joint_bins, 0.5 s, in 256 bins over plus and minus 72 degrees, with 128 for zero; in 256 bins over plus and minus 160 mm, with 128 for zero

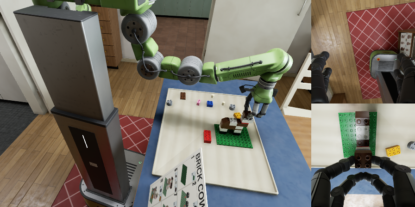R joints 88 16 63 35 119 149 19, 98 -711 1011, 0 0 -100, 98 20 0, 24, tips 19 -20 146, 18 21 146, -18 4 145, -18 -5 145. L joints 22 -10 88 33 122 145 -170, 490 358 997, 0 0 -100, 0 -100 0, 126, tips 18 74 147, 18 -74 147, -18 -74 147, -18 74 147. Torso joints 743. Base. Camera -614 -493 1580, 72 23 -65, 32 -95 1

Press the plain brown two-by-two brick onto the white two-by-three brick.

128 127 129 128 128 128 126 20 128 128 128 129 127 128 128 128 128 128 128 128 128 128 128 128 128 128 128 255 128 128 128 128 128 128 128 128 128 128 128 128 128 128 128 128
